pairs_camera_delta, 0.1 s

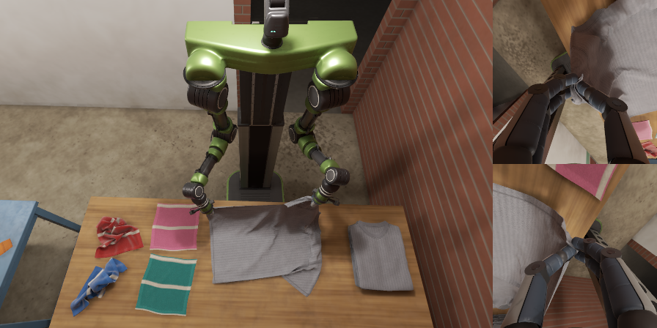R -193 232 1391, 6 23 97, -51 -83 23, 0, tips 0 -7 146, 12 4 147, -12 5 148. L 333 173 1269, -1 29 96, -55 79 -25, 0, tips 0 9 146, 12 -4 147, -12 -4 147. Base. Camera 2293, 0 -46 -89

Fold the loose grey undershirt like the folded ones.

R: position x=-1 y=+12 z=-35 rotation rx=-3.8 ry=+0.3 rz=+1.0 thumb thumb_x=+0 thumb_y=+29 thumb_z=-18 index index_x=+0 index_y=-22 index_z=-12 middle middle_x=+0 middle_y=-25 middle_z=-14 | L: position x=+0 y=+11 z=-35 rotation rx=-5.2 ry=-0.4 rz=-1.0 thumb thumb_x=+0 thumb_y=-29 thumb_z=-18 index index_x=+0 index_y=+23 index_z=-13 middle middle_x=+0 middle_y=+23 middle_z=-14 | base forward=+0 left=+0 turn_left=+0.0
